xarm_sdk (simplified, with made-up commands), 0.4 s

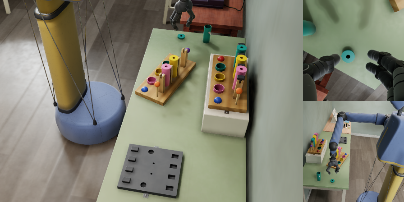R 642 166 121, -1 0 -100, -81 -59 1, 57, tips 0 -40 176, 15 39 178, -15 39 178. Base. Camera 998 -1731 1353, -20 68 -70, 96 28 1
arm.set_servo_cartesian([642.4, 165.6, 121.4, 179.6, 0.2, -53.8])
arm.set_gripper_position(318)
arm.move_thumb(0.0, -40.3, 176.2)
arm.move_index(15.2, 39.5, 178.1)
arm.move_middle(-15.2, 39.0, 177.9)
base.move(0.0, 0.0, 0.0)

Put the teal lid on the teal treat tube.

arm.set_servo_cartesian([638.7, 201.1, 74.1, 180.2, -0.1, -50.7])
arm.set_gripper_position(321)
arm.move_thumb(0.0, -40.6, 176.3)
arm.move_index(15.2, 39.8, 178.1)
arm.move_middle(-15.2, 39.2, 177.9)
